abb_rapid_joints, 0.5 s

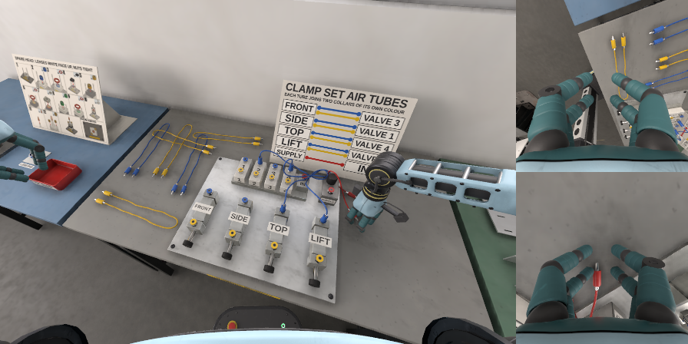R joints 88 65 -117 108 -99 73 99, 387 -326 26, -14 -10 -99, -58 82 0, 24, tips 19 -20 131, 19 20 131, -19 21 131, -19 -21 131. L joints 96 76 -88 67 -86 103 -43, 441 547 234, -8 -12 -99, 83 -56 0, 25, tips 19 20 131, 19 -20 131, -19 -20 131, -19 20 131. Torso joints 757. Base. Head -1 52. Camera 129 0 610, 62 -1 -79, -1 -100 0
T_ROB_R: MoveAbsJ [87.8,65.4,-116.9,107.7,-98.8,72.5,99.2], vmax, fine, tool0;
T_ROB_R: g_MoveTo 24.4;
T_ROB_R: Set_thumb [18.6,-20.4,131.1];
T_ROB_R: Set_index [18.6,20.2,131.2];
T_ROB_R: Set_middle [-18.6,20.8,131.3];
T_ROB_R: Set_ring [-18.6,-20.7,131.0];
T_ROB_L: MoveAbsJ [96.0,76.0,-88.4,66.7,-85.5,102.7,-42.8], vmax, fine, tool0;
T_ROB_L: g_MoveTo 24.6;
T_ROB_L: Set_thumb [18.6,20.5,131.0];
T_ROB_L: Set_index [18.6,-20.4,130.8];
T_ROB_L: Set_middle [-18.6,-20.4,130.8];
T_ROB_L: Set_ring [-18.6,20.4,130.8];
Set_torso [756.9];
Set_base [0.0,0.0,0.0];
Set_head [-0.9,51.8];

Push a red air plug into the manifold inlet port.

T_ROB_R: MoveAbsJ [93.3,57.3,-117.0,100.6,-88.1,85.5,100.8], vmax, fine, tool0;
T_ROB_R: g_MoveTo 24.6;
T_ROB_R: Set_thumb [18.6,-20.8,131.5];
T_ROB_R: Set_index [18.6,20.0,131.4];
T_ROB_R: Set_middle [-18.6,21.5,131.3];
T_ROB_R: Set_ring [-18.6,-21.5,131.0];
T_ROB_L: MoveAbsJ [96.1,75.9,-88.3,66.4,-85.6,102.9,-42.8], vmax, fine, tool0;
T_ROB_L: Set_thumb [18.6,20.5,131.4];
T_ROB_L: Set_index [18.6,-20.5,131.6];
T_ROB_L: Set_middle [-18.6,-20.5,131.6];
T_ROB_L: Set_ring [-18.6,20.5,131.6];
Set_torso [755.8];
Set_base [-0.2,-0.1,0.0];
